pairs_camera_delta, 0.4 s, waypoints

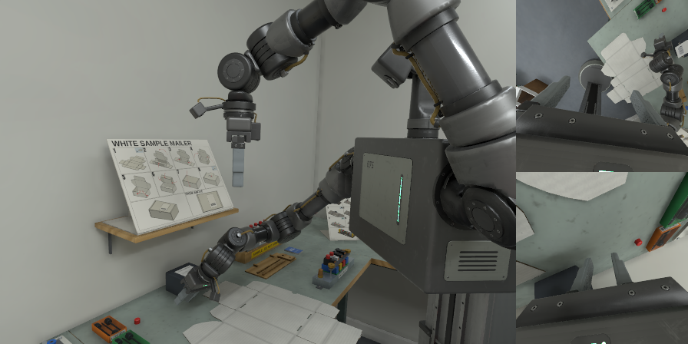R -248 422 1001, -63 73 27, -54 -15 -83, 34. L -43 9 636, -3 99 12, -8 -12 99, 110. Camera 605, 3 -99 -12

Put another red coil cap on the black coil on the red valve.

R: position x=-118 y=+26 z=-56 rotation rx=+15.8 ry=-3.7 rz=-0.6 | L: position x=+0 y=+0 z=+0 rotation rx=+0.1 ry=-0.1 rz=-0.1
